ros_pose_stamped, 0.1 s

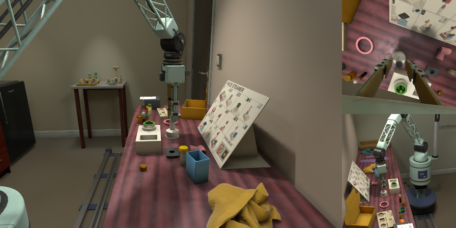R 611 -529 109, 0 0 -100, -98 -17 0, 50. Base. Camera -388 -441 423, 95 -8 -29, -8 -100 0
pose: {position: {x: 0.6108, y: -0.5290, z: 0.1091}, orientation: {x: -0.766, y: 0.642, z: 0.001, w: 0.000}}
gripper: {position: 0.0505}
base: {forward: 0.0000, left: 0.0000, turn_left: 0.000}

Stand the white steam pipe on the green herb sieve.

pose: {position: {x: 0.6109, y: -0.5291, z: 0.1100}, orientation: {x: -0.766, y: 0.642, z: 0.000, w: 0.000}}
gripper: {position: 0.0105}
base: {forward: 0.0001, left: 0.0000, turn_left: 0.000}
